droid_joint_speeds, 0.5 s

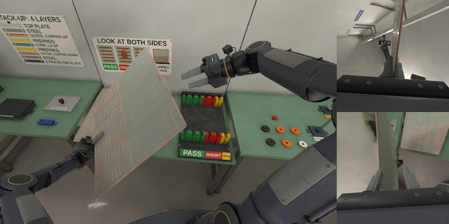R joints 16 9 3 92 42 68 -22, 497 -203 574, 38 78 -51, 5 -56 -83, 46. L joints 40 91 28 57 -120 -107 -47, 540 168 308, 5 -73 68, -4 68 73, 2. Torso joints 591. Base. Head -14 47. Camera 51 -19 924, 66 -16 -73, -24 -97 0

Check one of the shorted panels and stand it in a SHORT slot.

[-0.42, 0.05, 0.16, 0.10, -0.42, -0.65, 0.50, 0.58, 0.00, 0.00, 0.00, 0.00, 0.00, 0.00, 0.00, 1.00, 0.000, 0.000, 0.000, 0.000, 0.00, 0.00]
